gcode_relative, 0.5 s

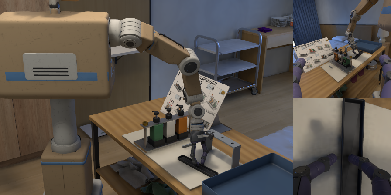R 98 -586 849, -33 -8 -94, -66 73 17, 19, tips 0 -17 146, 0 18 147. L 364 152 1260, -13 -99 -7, -99 14 -7, 126, tips 0 75 146, 0 -74 147. Base. Camera -1429 -368 1784, 93 2 -37, 2 -100 0

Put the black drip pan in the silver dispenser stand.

T1 G91 G1 X-0.5 Y-0.4 Z-0.6 A0.0 B0.0 C0.0 S3.3
T1 M100 (thumb) 0.0 7.8 -0.5
T1 M100 (index) 0.0 -9.5 -0.3
T2 G91 G1 X0.0 Y-0.4 Z0.0
